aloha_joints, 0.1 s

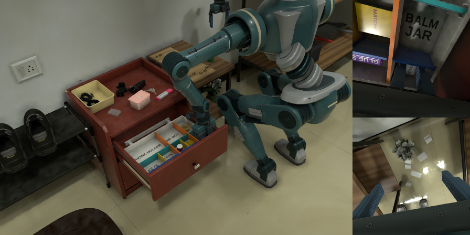R joints 91 15 -98 53 -84 85 -143, 604 -130 598, -1 0 -100, -1 -100 0, 110. L joints 30 88 -113 118 32 -33 69, 56 400 323, -17 -2 -99, 10 -100 0, 19. Torso joints 52. Base. Camera -805 1071 1386, 66 -40 -64, -56 -83 -7
[0.527, 1.529, -1.972, 2.060, 0.561, -0.577, 1.205, 0.17, 1.594, 0.270, -1.710, 0.920, -1.472, 1.486, -2.492, 1.00, 0.052, 0.000, 0.000, 0.000]

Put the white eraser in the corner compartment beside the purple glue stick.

[0.527, 1.529, -1.972, 2.060, 0.561, -0.577, 1.205, 0.26, 1.594, 0.270, -1.710, 0.920, -1.472, 1.486, -2.492, 1.00, 0.052, 0.000, 0.000, 0.000]
